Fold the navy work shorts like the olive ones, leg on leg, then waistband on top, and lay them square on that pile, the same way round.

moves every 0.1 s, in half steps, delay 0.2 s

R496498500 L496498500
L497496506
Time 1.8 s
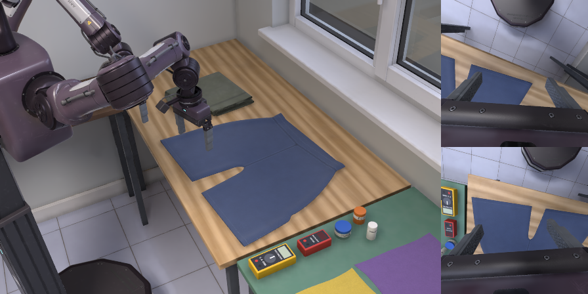C537 R468710532500600500432500573110e444620465 L413724592500600500432500573110e359603615

L499492514502498498500
L500488522502496498500
L497484532502494498500
L499480546504492496500
L500474558506490495500
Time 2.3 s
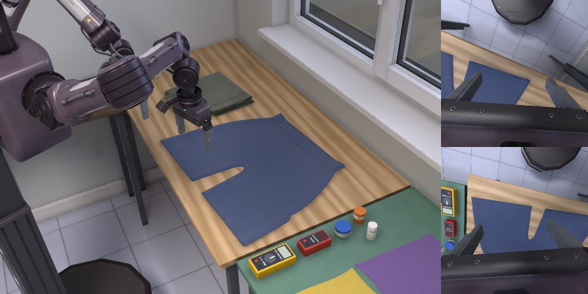C537 R468710532500600500432500573110e444620465 L414722596501600501430500572110e357602616

L501468570506488495500
R498498498 L502464580508486495500
L502460584508486495500
L502460584507486493500
L500464580507486493500
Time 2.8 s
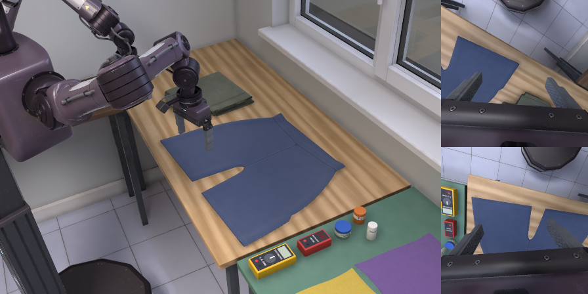C537 R468710532500600500432500573110e444620465 L415714614505600507423499563110e349598619

L499468572508486495500
L500472558506490497500
L501478546504492498500
L499484534504494498500
L499486526504496498500
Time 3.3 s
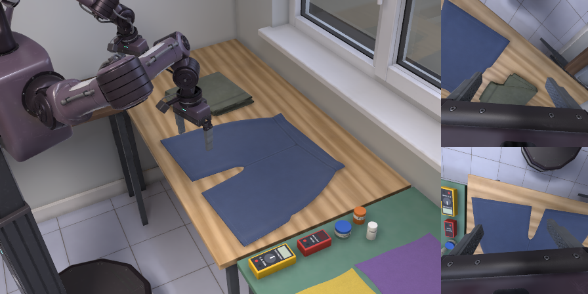C537 R468710532500600500432500573110e444620465 L415705634508599513416500554110e342596621

L497490514502498498500
L496496504
hold
hold
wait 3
L494498501
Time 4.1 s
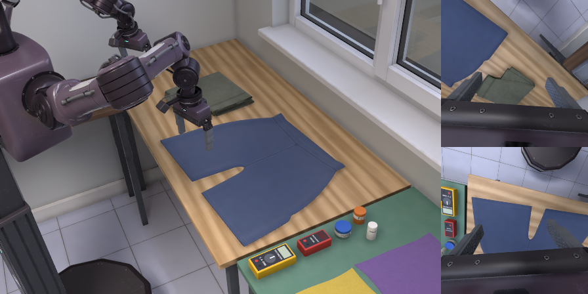C537 R468710532500600500432500573110e444620465 L416703639509598515414500551110e341595622

hold
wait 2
B502500497
B507499489
L498500500 B514499477
B521498466
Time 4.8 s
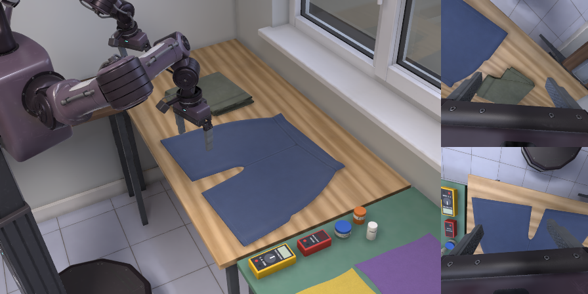C537 R468710532500600500432500573110e444620464 L416702639509598515414500552110e341595622

B528497457
B534496448
B538496440
B542495434
B545494428
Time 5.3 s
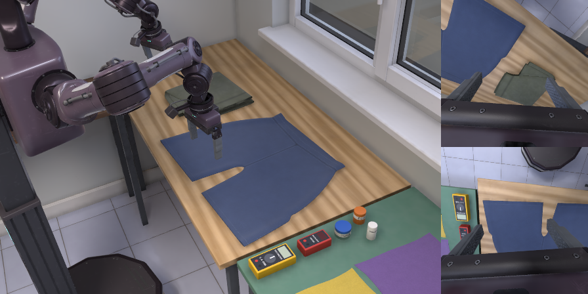C537 R478710522500600500443500582110e444620458 L441703635511599513423500563110e365596628

B547494425
B547494424
B548493424
B547493426
L496498498 B544494429
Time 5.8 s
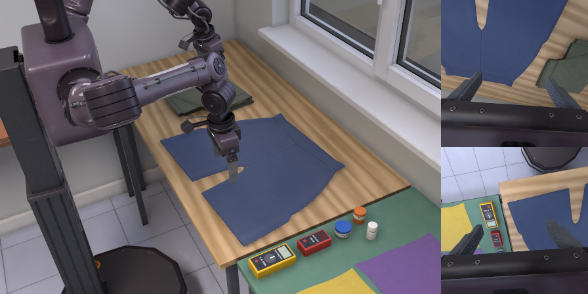C537 R492710495500600500470500596110e440620443 L491703614514599509446500584110e421595630

B541495434
B538496440
B533497448
B527497457
B520498468
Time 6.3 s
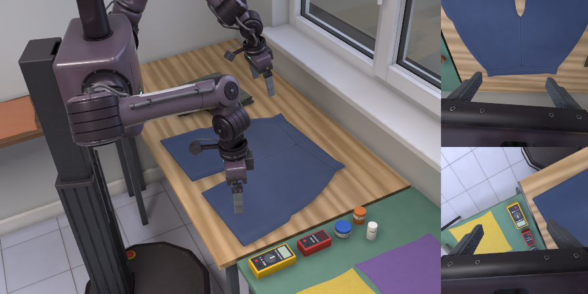C537 R497710472500600500494500600110e434621435 L524703587516599506467500594110e455595622

B513499478
B507499489
hold
hold
hold
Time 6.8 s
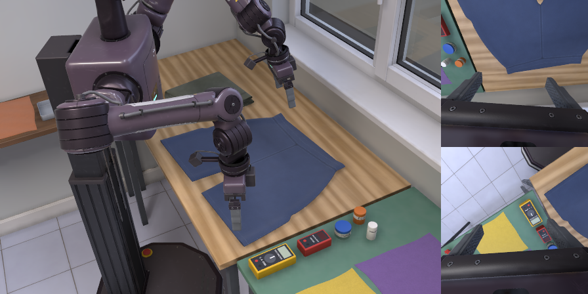C537 R497710460500600500505500600110e431621431 L537703572517599504478500597110e472595615

hold
hold
hold
hold
hold
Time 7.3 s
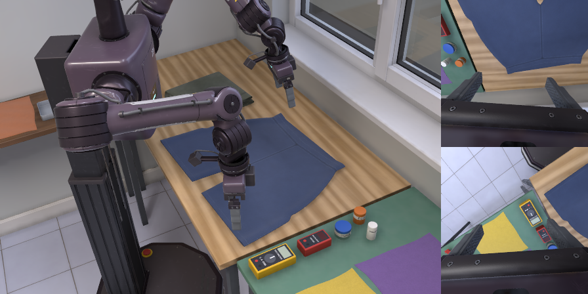C537 R497710461500600500505500600110e431620431 L537703573517598504477500597110e472595614

hold
hold
R498500498502498500500
R496500496502494498500
R493502495502492498500
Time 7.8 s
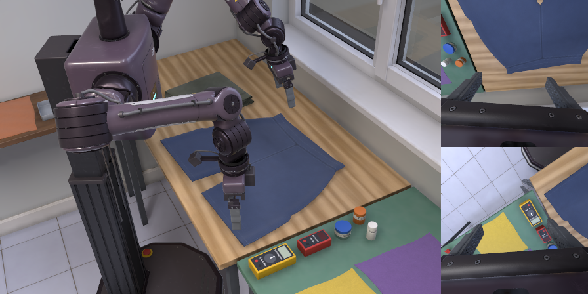C537 R497710461500600500505500600110e431620431 L537703573517598504477500597110e472595614

R493502493504490498500
R493504493506488497500e485512491
R491506495508484495500e483514494
R491510495508480495500
R492512497509478493500
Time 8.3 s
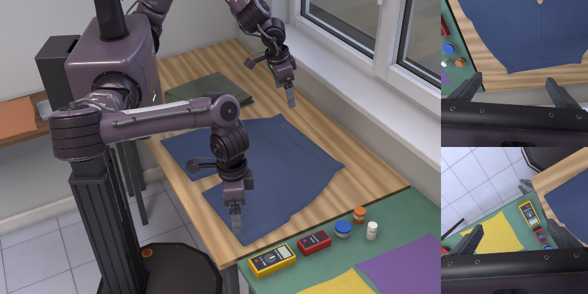C537 R496711458502600505495495600110e426625428 L537703573517598504477500597110e472595614

R492516501509476493500
R493518507511470493500e487536487
R493520515511466491500e486544485
R496524522513462489500e491548487
R499526528513458487500e497554488
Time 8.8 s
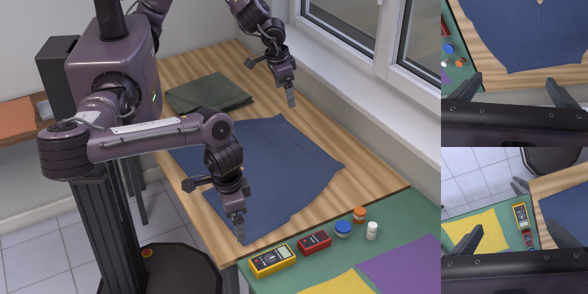C537 R495715458505599515473487595110e421632425 L537703573517598504477500597110e472595615

R502526536513454485500e501560488
R505524548512450483500e509562489
R508524558512446481500e517560492
R508522563512442479500e526560495
R509520569512438477500e532558497
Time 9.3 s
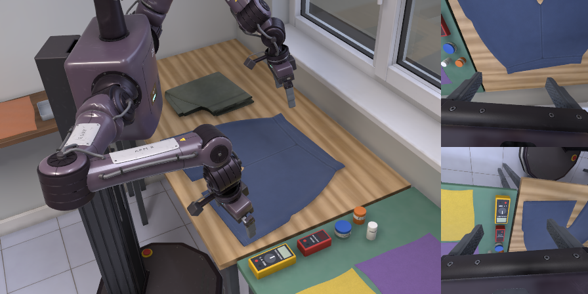C537 R496722467509595530434483573110e420646422 L537703573517598504477500597110e472595615

R511516575510434475500e542554500 Le504500496
R510516577507432473500e551550503
R512510581505426469500e559538506
R506508580503426472500e561528510
R505506572501426470500e568518513
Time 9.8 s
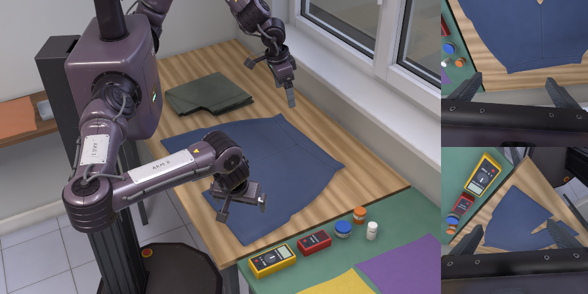C537 R499729488505589545401499512110e432663422 L537703573517598504477500597110e472595614

R503506568499426470500e566510516
R500504560495426470500e564500518
R497504553493426471500e568488521
R498504542491428473500e560484522
R497506530489430473500e557474523
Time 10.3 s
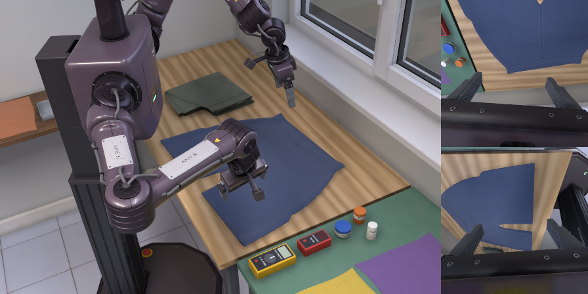C537 R501731505497589546417523450110e446665425 L537703573517598504477500597110e472595614

R498506522487434475500e555468525
R499504512486436477500e551466525
R500506502484440479500e543462528
R504506496484444481500e539456528
R505502489482448486500e534458523
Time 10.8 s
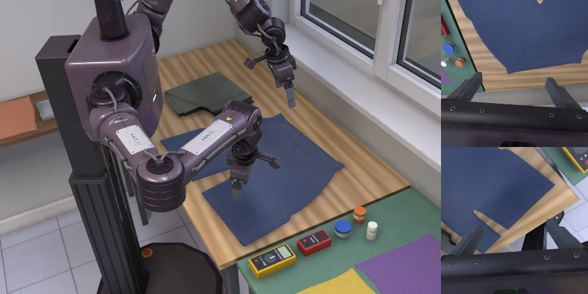C537 R501733513493594532473529408110e462657432 L537703573517598504477500597110e472595614

R504500483483454488500e529460525
R506500479483458488500e520462520
R508498479485464489500e516462521
R508498479485470493500e516468521
R506496481485474493500e514474517
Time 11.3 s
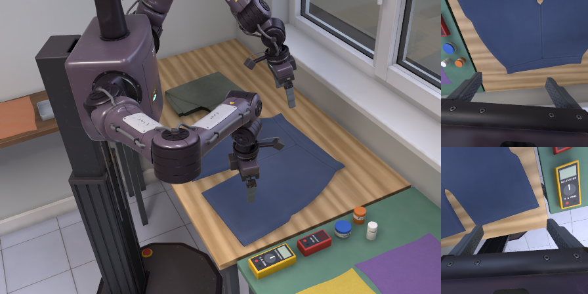C537 R503734509496599514524514404110e469645438 L537703573517598504477500597110e472595614

R504496483487478495500e512478515
R505496485492484497500e507480513
R503496490494490499500e505486510
R500498496496494498500e505494506
hold
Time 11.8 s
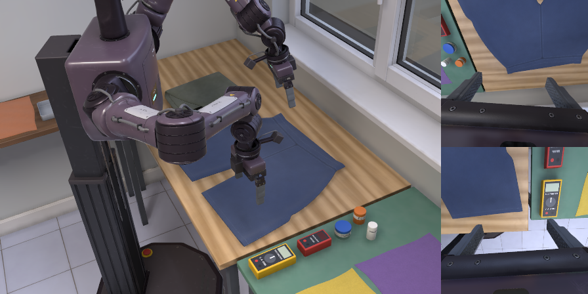C537 R505733503500600501547501412110e472637442 L537703573517598504477500597110e472595614

hold
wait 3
R496496502
hold
hold
hold
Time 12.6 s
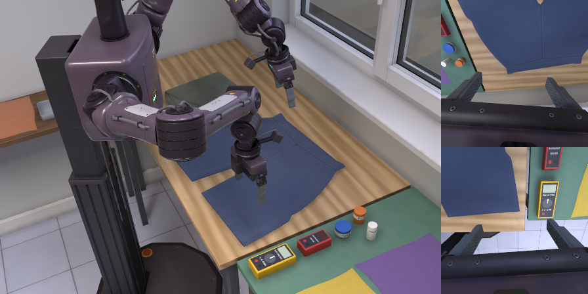C537 R505733503500600500549500413110e472637443 L537703573517598504477500597110e472595614

hold
L502500500498496500500
L510500497498488498500
L518498494496480496500
L525498489493472495500
L531498487491464495500
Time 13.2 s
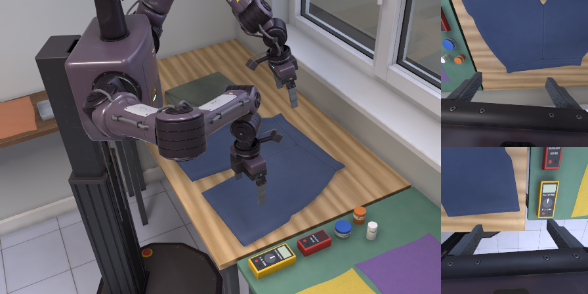C537 R505733503500600500549500413110e472637443 L539703572518598504469502595110e474596614

L537498486489456493500
L543500486487450491500
L547502483485444491500
L549504483483436494500
L553506483481430494500
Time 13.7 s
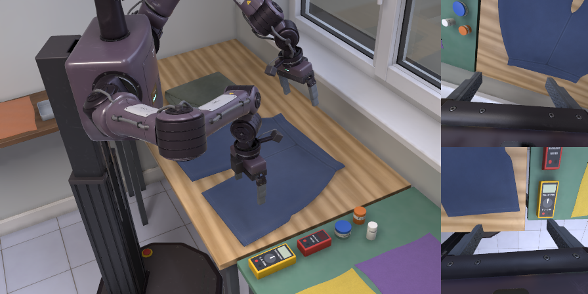C537 R505733503500600500549500413110e472637443 L549703568522597502436513576110e479601613

L553508487479424492500
L551510491477420492500
L550514495477418494500
L548518499476414496500
L544522502476412496500
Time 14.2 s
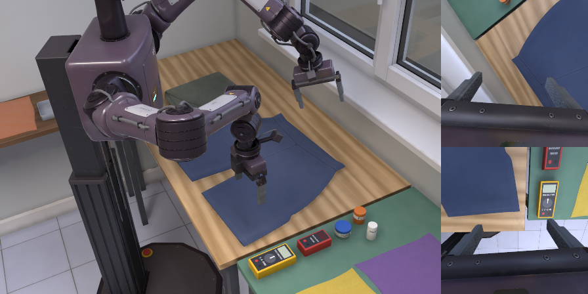C537 R505733503500600500549500413110e472637443 L566706564527596501404527502110e491614609

L541526508476410496500
L536530515476410498500
L530532519478412500500
L522536522480414500500
L517538524482416500500
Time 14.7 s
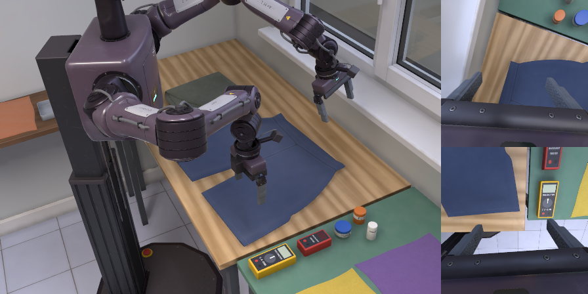C537 R505733503500600500549500413110e472637442 L577713565527596502433520429110e497626607

L511540527484420502500
L505538530486426503500
L501538528488432503500
L499534528490440501500
L495530527492448501500
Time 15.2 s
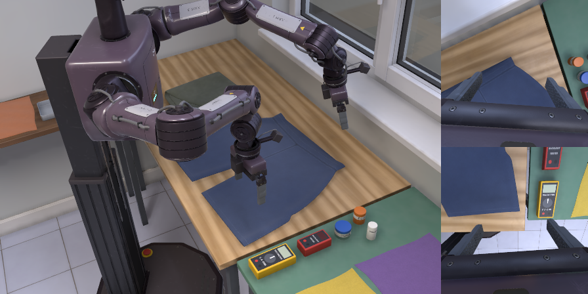C537 R505733503500600500549500413110e472637442 L581724572521598506502506400110e502640605

L492526525494456503500
L492522519496466502500
L491516513498474502500
L493508509498484500500
hold
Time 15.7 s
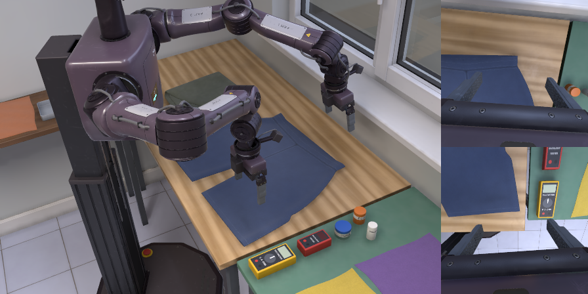C537 R505733503500600500549500413110e472637442 L580732578516598508544500410110e503648604

hold
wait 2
L494500503
hold
R498504502 L494504503
R498516502e504516504 L494516503e498520484
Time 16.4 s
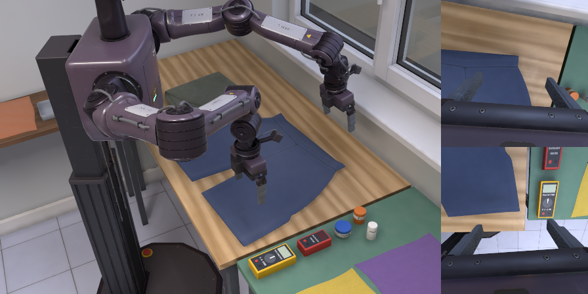C537 R505733503500600500549500413110e472637442 L580733578515598508548500412110e503649604

R498530502e502532502 L496530502e498536484
R498542502e502544502 L496542502500500500500e499550486
R498550502e504550502 L496550502e501556488
R498550500e504550502 L494552503e501556488
R498546500e504544502 L494546503e501552490
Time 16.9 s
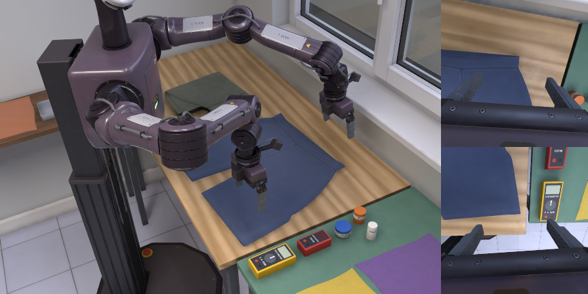C537 R505741503500600500549500413110e472643443 L580741578515598508549500413110e503655604

R496536502e502538502 L494536503e499546490
R496536502e502540502 L496534504e499544490
R498540502e502544502 L496538502e499548490
R498542502e502544502 L494542503e499550490
R498538502e502542502 L494540503e499550490
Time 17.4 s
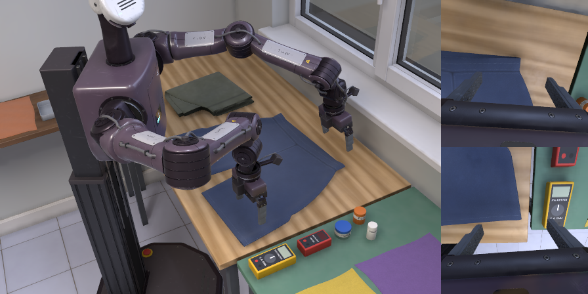C537 R505755503500600500549500413110e472658443 L580755578515598508548500413110e503670603

R498528500e500538500 L496530502e499544490
R498514500e500522500 L496514502e499528490
hold
hold
hold
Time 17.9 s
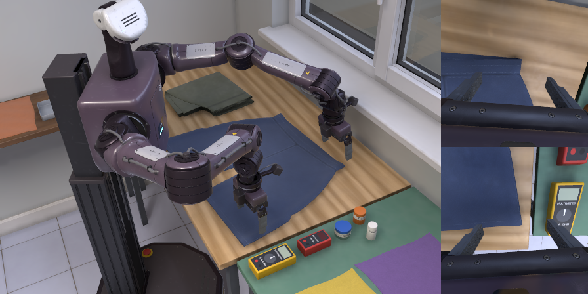C537 R505762503500600500549500413110e472666442 L580762578515598508548500413110e503677604

hold
hold
R498504502500500500496 L494506503500500500496
R498510502500500500485 L494510503500500500485
R498520500 L496518502
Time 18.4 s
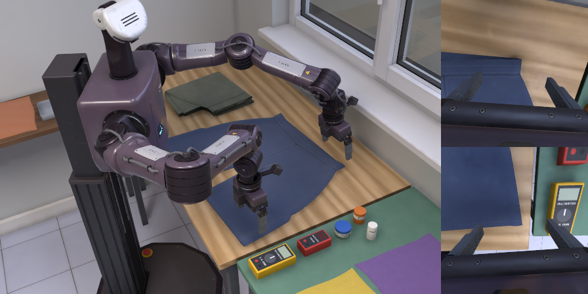C537 R505762503500600500549500413110e472666442 L580762578515598508548500413110e503677603

R496528500500500500469 L496526502500500500469
R496534500 L496534502
R498540500500500500462 L496540502500500500475
R496544500 L496542502
R496544502500500498481 L496542502500500498487
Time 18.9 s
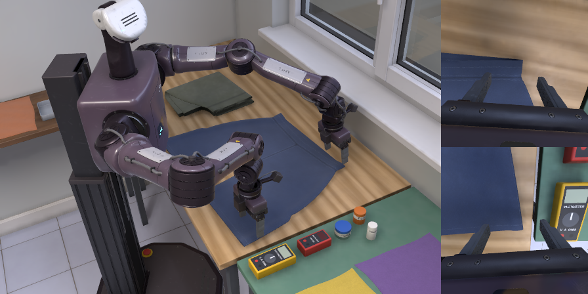C537 R505771502499600500549500413072e474670443 L580770578515599509548500413065e503683601

R496536500 L496536500
R496528500500500500495 L496528502500500500496
R496520500 L494520503
R498512502 L494512503
R498506502
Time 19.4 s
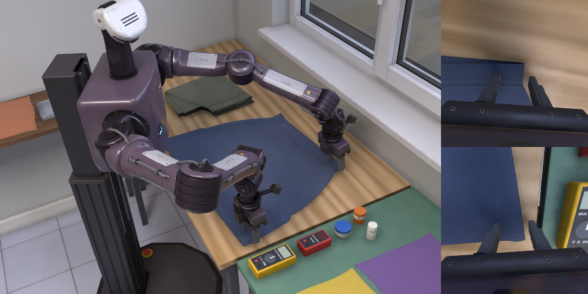C537 R504780502500600500549500413047e476674444 L581779578515599509548500413048e503689599

L494500503
hold
hold
hold
hold
L492496505
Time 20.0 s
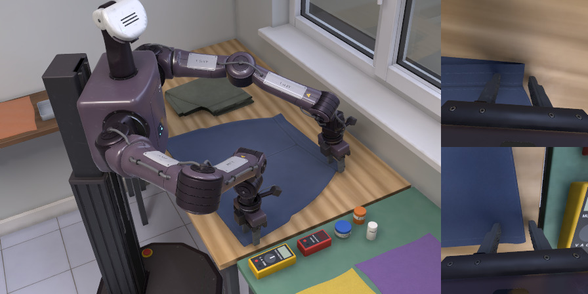C537 R504781502500600500549500413047e477675444 L581781578515599509548500412048e503690598

L490496505
hold
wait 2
L494500503
R498502500 L494502503
R498504502 L494502503
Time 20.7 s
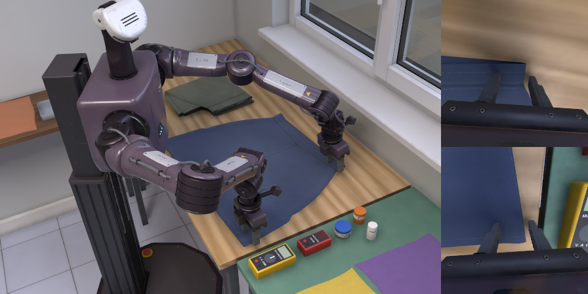C537 R504781502500600500549500413047e477675444 L580780578515599509548500412048e503689599

R498504502
R498504502 L494500505
L494502505
R498502500 L496502502
L496502502
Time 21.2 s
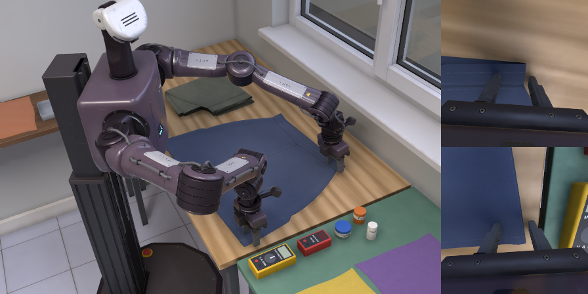C537 R504782502500600500549500413047e477676445 L580781578515599509548500412048e503690599

L496504502
R498504502
R498504502500500500500
hold
hold
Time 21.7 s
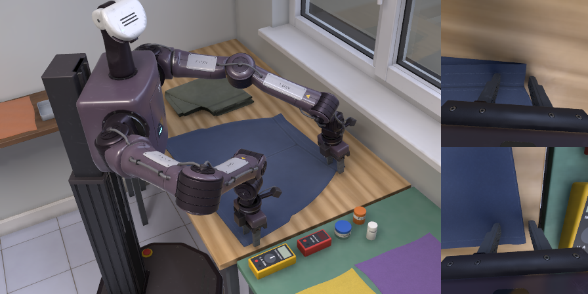C537 R504782502500600500549500413047e477676445 L580782578515598509548501413048e503691597

R498504500500500500500 L494504503500500500500
R498504500502500502500 L494506503502500502500
R498504502504500502500 L496506502504500502500
R498504500506500503500 L496506502506500501500
R498504500504500504496 L496504502504500502495
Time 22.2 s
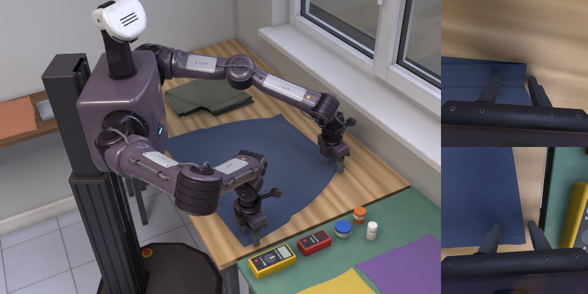C537 R504782502499600502549502413047e476676444 L580782578514599510548502413048e502692595

hold
hold
hold
R496502504
L494504503
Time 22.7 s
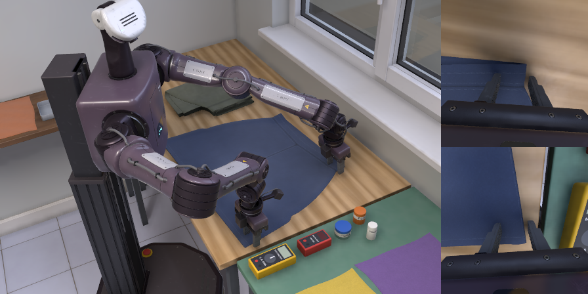C537 R504783502498600504549505413044e475677443 L580782578512598513549505413048e500696588

hold
hold
R498504502
hold
hold
R498502502
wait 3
R498504502
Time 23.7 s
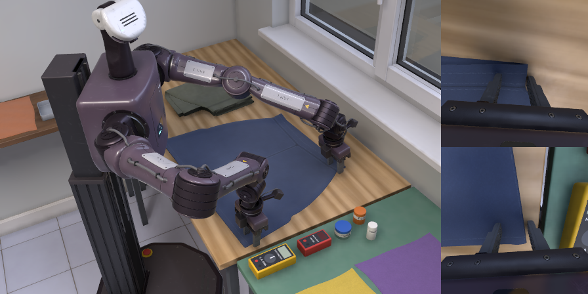C537 R504782502497600504549505413044e475677443 L580782578513598513549505413043e500696588

hold
hold
R498502502
L494506503
hold
L494504503
R498504502
hold
hold
R498502502
L494506503
hold
R498504502 L494504503
hold
hold
R498502502
hold
hold
hold
R498504502
hold
L494506503
R498502502
hold
R498504502 L494504503
hold
hold
R498502502
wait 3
R498504502
hold
L494506503
R496502504500500500494 L494506505500500500493
L492504505
R495502507500500500490 L493504507500500500490
R495502509 L491504509
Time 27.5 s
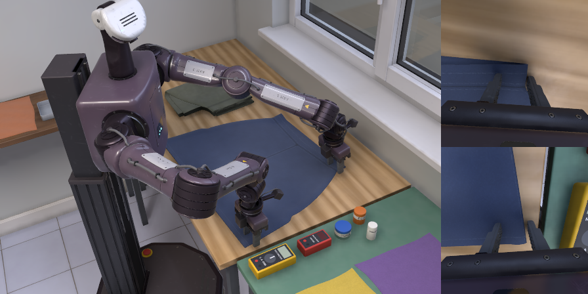C537 R504783502498600504549505413044e475677443 L580782578513598513549506413043e500696588

R495502509502500500490 L491504509500500500490
R495504507 L491504509
R494504505500500502492 L491504507498500498496
R494502505 L491504509
R495502507498500500494 L493506509500500500494
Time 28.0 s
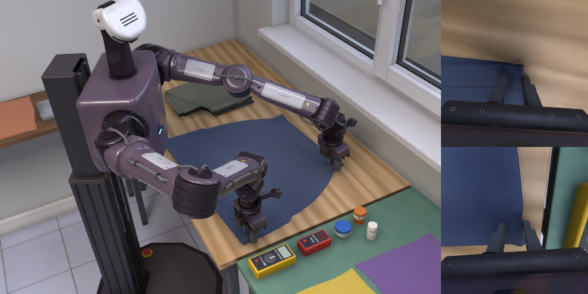C537 R504783504498600505549505413029e475677443 L580782580512598514549506413026e500695589

R495504507 L491504509
R494504505500500500495 L493504507500500500495
R492504505 L493504509
R494504505498500500495 L493504509498500500493
R493504507 L491504509498500500493
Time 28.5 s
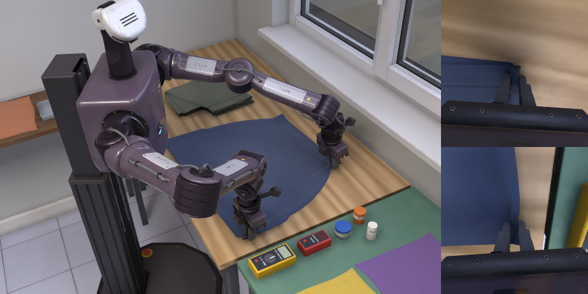C537 R503782505498600505549506413012e476677443 L579782581512598514549506413013e502693594

R493504507 L493504507
R493504507 L491504509
R493504507 L491504511
R493504507 L491504513
R493504507 L491504511
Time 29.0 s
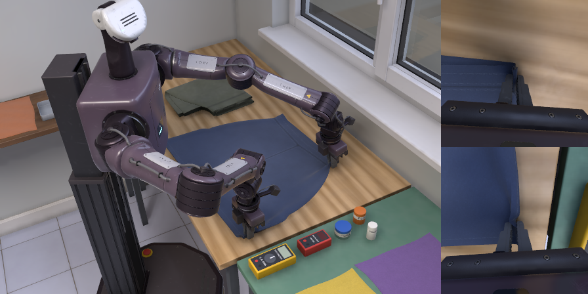C537 R502782506498600505549505413009e477677444 L578782582512598513549505413007e503691598

hold
hold
hold
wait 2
R496494502500500502500 L493500507500500498500
R496484502 L493492509
